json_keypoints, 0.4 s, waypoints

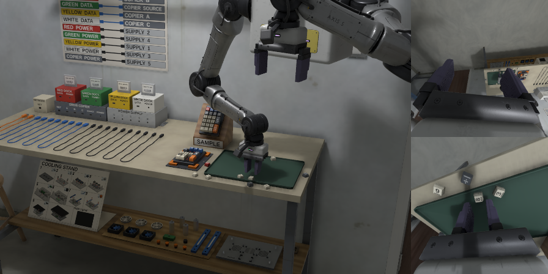R 82 -113 44, -1 0 -100, 17 -99 0, 27. L 523 225 538, 0 0 -100, 0 -100 0, 94. Base. Camera 1516 783 800, -74 -58 -35, -62 79 1
{"right": {"points": [83.0, -113.0, 163.5, 78.5, -89.8, 43.5, 86.4, -136.5, 43.5]}, "left": {"points": [523.5, 225.5, 657.7, 523.5, 168.5, 537.7, 523.5, 282.5, 537.7]}, "base": [0.0, 0.0, 0.000]}

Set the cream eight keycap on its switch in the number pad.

{"right": {"points": [83.8, -113.8, 139.6, 79.4, -90.5, 19.6, 87.2, -137.2, 19.6]}, "left": {"points": [523.5, 225.4, 657.6, 523.5, 168.5, 537.6, 523.5, 282.5, 537.6]}}
